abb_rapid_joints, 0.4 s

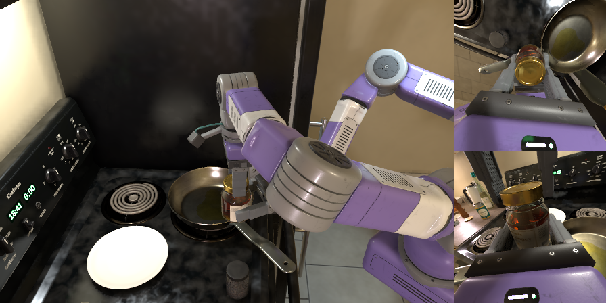R joints -16 77 25 102 -36 -49 153, 411 332 167, 34 94 -9, 94 -35 -1, 69. L joints 72 45 86 106 116 -85 85, 410 327 235, 0 0 -100, 83 -55 0, 58. Torso joints 354. Camera -84 773 786, 62 -53 -58, -65 -76 -1
T_ROB_R: MoveAbsJ [-16.0,77.1,24.5,101.9,-35.9,-48.8,153.5], vmax, fine, tool0;
T_ROB_R: g_MoveTo 69.0;
T_ROB_L: MoveAbsJ [72.0,44.5,85.6,105.7,116.1,-85.2,85.5], vmax, fine, tool0;
T_ROB_L: g_MoveTo 58.2;
Set_torso [354.0];

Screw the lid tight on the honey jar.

T_ROB_R: MoveAbsJ [-16.0,76.8,24.5,102.3,-36.1,-49.0,153.2], vmax, fine, tool0;
T_ROB_R: g_MoveTo 59.3;
T_ROB_L: MoveAbsJ [71.9,50.8,90.7,105.4,111.3,-91.5,39.2], vmax, fine, tool0;
T_ROB_L: g_MoveTo 48.5;
Set_torso [353.1];
